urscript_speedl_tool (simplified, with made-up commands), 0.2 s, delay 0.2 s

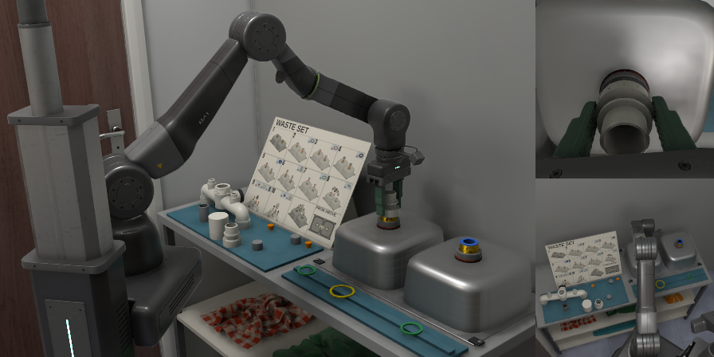R 265 624 1554, 0 100 0, -74 0 -67, 51. Base. Camera 781, -2 33 95, 100 5 0

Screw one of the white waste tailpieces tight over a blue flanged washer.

speedl(in_tool([0.000, 0.000, 0.000, 0.00, 0.00, 2.24]), a=5)
rq_move(157)
set_base([0.000, 0.000, 0.00])
